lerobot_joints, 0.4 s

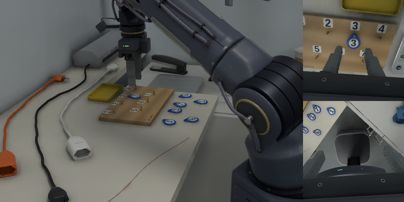R joints -28 27 9 75 -20 90 38, 443 -45 288, 0 0 -100, 0 -100 0, 110. L joints 9 55 26 61 -42 76 -113, 615 199 70, -1 0 -100, 72 -70 -1, 42. Torso joints 512. Camera -458 701 487, 82 -42 -38, -47 -88 -2
{"right_j1.pos": -27.8, "right_j2.pos": 26.8, "right_j3.pos": 8.7, "right_j4.pos": 75.4, "right_j5.pos": -20.1, "right_j6.pos": 90.3, "right_j7.pos": 38.1, "right_grip.pos": 100, "left_j1.pos": 8.9, "left_j2.pos": 54.7, "left_j3.pos": 26.1, "left_j4.pos": 60.6, "left_j5.pos": -42.5, "left_j6.pos": 75.9, "left_j7.pos": -112.8, "left_grip.pos": 38, "t1.pos": 512.0}

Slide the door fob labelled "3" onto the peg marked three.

{"right_j1.pos": -27.8, "right_j2.pos": 26.8, "right_j3.pos": 8.7, "right_j4.pos": 75.4, "right_j5.pos": -20.1, "right_j6.pos": 90.3, "right_j7.pos": 38.1, "right_grip.pos": 100, "left_j1.pos": 7.1, "left_j2.pos": 52.0, "left_j3.pos": 26.8, "left_j4.pos": 57.4, "left_j5.pos": -41.0, "left_j6.pos": 81.6, "left_j7.pos": -114.1, "left_grip.pos": 38, "t1.pos": 512.0}
